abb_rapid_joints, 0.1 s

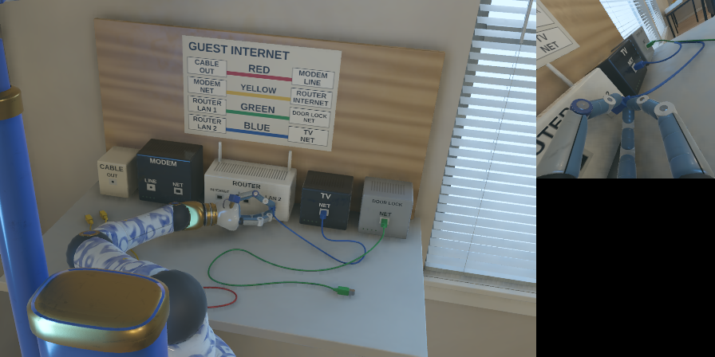R joints -54 105 -80 72 2 44 -98, 694 -61 54, 44 -90 -5, -40 -14 -91, 6, tips 0 -15 146, 6 7 144, -5 8 143. Torso joints 505. Base. Camera -609 -237 848, 87 12 -47, 16 -99 4
MoveAbsJ [-54.0,105.0,-80.1,72.0,1.6,44.0,-98.0], vmax, fine, tool0;
g_MoveTo 6.0;
Set_thumb [0.0,-14.8,146.4];
Set_index [5.8,6.9,144.0];
Set_middle [-4.9,7.7,142.9];
Set_torso [505.2];
Set_base [0.0,0.0,0.0];

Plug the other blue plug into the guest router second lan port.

MoveAbsJ [-54.3,104.9,-80.0,72.3,1.6,43.7,-98.0], vmax, fine, tool0;
g_MoveTo 9.5;
Set_thumb [0.0,8.2,133.4];
Set_index [-14.2,-8.1,127.0];
Set_middle [13.1,-7.3,127.9];
Set_base [-0.1,0.0,0.0];
